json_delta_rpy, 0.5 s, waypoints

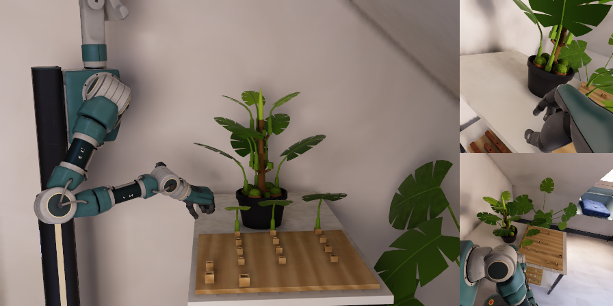R 342 -114 65, 21 42 -88, 97 0 23, 15, tips 15 26 125, 15 68 125, 6 44 75, -10 40 66, -21 39 59. Base. Camera -196 -1810 594, 35 92 -19, 93 -36 -2

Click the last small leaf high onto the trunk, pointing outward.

{"arm": {"position": {"x": -15.4, "y": -109.5, "z": -14.6}, "rotation": {"roll": 14.4, "pitch": 13.0, "yaw": -27.2}, "thumb": {"thumb_x": 0.1, "thumb_y": -0.1, "thumb_z": 0.0}, "index": {"index_x": -0.1, "index_y": 0.3, "index_z": 0.0}, "ring": {"ring_x": 0.0, "ring_y": 0.0, "ring_z": 0.1}, "little": {"little_x": 0.2, "little_y": 0.0, "little_z": 0.1}}, "base": {"forward": 0.0, "left": -0.1, "turn_left": 0.0}}
